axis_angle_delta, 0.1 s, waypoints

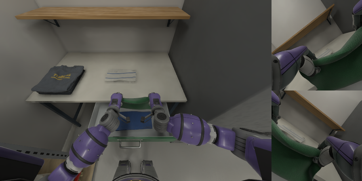R 414 -100 905, 52 0 -85, 85 0 52, 3, tips 17 41 123, 22 60 126, 4 58 125, -13 53 122. L 413 103 904, 52 0 -85, -85 0 -52, 4, tips 17 -40 123, 22 -60 126, 4 -59 125, -13 -57 120. Base. Head 0 52. Camera 78 0 1428, 62 0 -78, 0 -100 0

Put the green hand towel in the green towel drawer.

right position: -0.5 0.0 -0.3; rotation: 0.00 1.00 0.01 1.9; gripper: 0.0; thumb: 0.2 2.5 -1.2; index: -0.2 -1.9 -0.8; middle: 0.1 -0.8 -0.4; ring: 0.0 0.0 0.0
left position: -0.5 -0.1 -0.3; rotation: -0.03 1.00 -0.02 2.1; gripper: 0.0; thumb: 0.2 -2.4 -1.1; index: -0.2 1.8 -0.7; middle: 0.0 0.8 -0.3; ring: 0.0 0.1 0.0
base: 0.0 0.0 0.0
